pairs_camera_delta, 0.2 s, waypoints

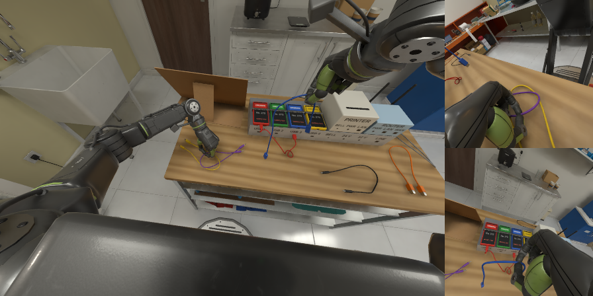R 210 -122 366, -17 47 87, 47 -74 49, 0, tips 18 36 106, 20 49 108, 7 45 63, -10 43 56, -22 42 51. L -73 34 681, -11 66 74, -79 -51 33, 0, tips 18 -36 106, 20 -48 108, 7 -45 64, -10 -43 57, -22 -41 52. Base. Head 7 57. Camera 603, 0 -55 -84

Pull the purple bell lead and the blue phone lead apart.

R: position x=+39 y=+8 z=-6 rotation rx=-0.1 ry=+0.3 rz=+0.4 grip=+1 thumb thumb_x=+1 thumb_y=+5 thumb_z=-2 index index_x=+1 index_y=-6 index_z=-4 middle middle_x=+0 middle_y=+0 middle_z=+0 ring ring_x=-1 ring_y=+0 ring_z=+0 little little_x=+1 little_y=-1 little_z=+1 | L: position x=+0 y=-15 z=-31 rotation rx=+0.1 ry=-0.2 rz=+0.0 thumb thumb_x=+0 thumb_y=-4 thumb_z=-2 index index_x=+1 index_y=+5 index_z=-3 middle middle_x=+0 middle_y=+0 middle_z=-1 ring ring_x=+0 ring_y=+0 ring_z=+0 little little_x=+1 little_y=+1 little_z=+1 | base forward=+0 left=+0 turn_left=+0.0
